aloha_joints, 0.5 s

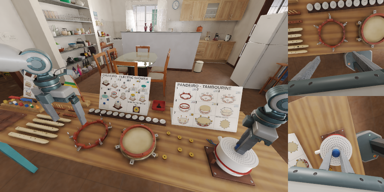R joints 85 69 -73 128 -85 100 -2, 453 -364 149, 0 0 -100, -87 49 0, 29. L joints -13 124 17 127 118 -72 42, 419 397 237, 0 0 -100, 0 -100 0, 128. Torso joints 639. Base. Camera 141 13 584, 82 13 -55, 15 -99 0
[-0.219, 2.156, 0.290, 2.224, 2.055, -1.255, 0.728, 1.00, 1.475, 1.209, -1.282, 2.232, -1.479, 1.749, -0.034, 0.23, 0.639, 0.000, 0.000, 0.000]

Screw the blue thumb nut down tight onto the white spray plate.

[-0.224, 2.156, 0.288, 2.226, 2.051, -1.251, 0.730, 1.00, 1.488, 1.208, -1.305, 2.226, -1.478, 1.741, 1.181, 0.00, 0.641, 0.000, 0.000, 0.000]
